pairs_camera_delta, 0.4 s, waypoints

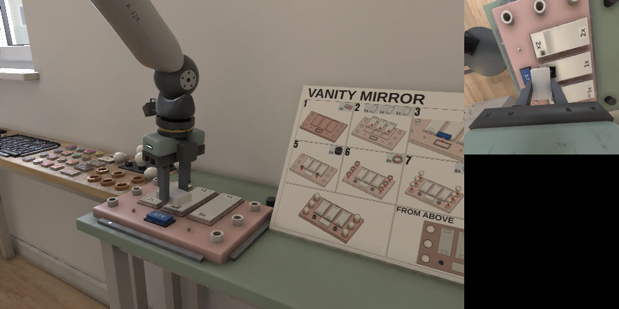R -114 72 666, -8 92 38, 67 -23 71, 36. Base. Camera 1061, -1 -95 -30

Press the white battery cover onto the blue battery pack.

position x=-26 y=+18 z=-18 rotation rx=+0.6 ry=-9.8 rz=-2.5 grip=-36 | base forward=+0 left=+0 turn_left=+0.0
